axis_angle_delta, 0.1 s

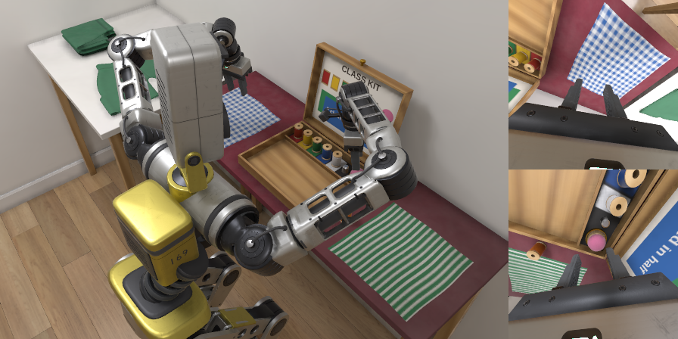R 488 -127 97, 9 -15 -98, 85 53 0, 47. L 406 286 162, 19 5 -98, -24 97 0, 40. Base. Camera -286 -614 934, 45 55 -70, 75 -66 -3

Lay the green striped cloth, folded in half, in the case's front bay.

right position: -0.8 0.1 1.8; rotation: -0.13 0.97 -0.20 0.2
left position: 0.0 0.0 0.0
base: 0.0 0.0 0.0
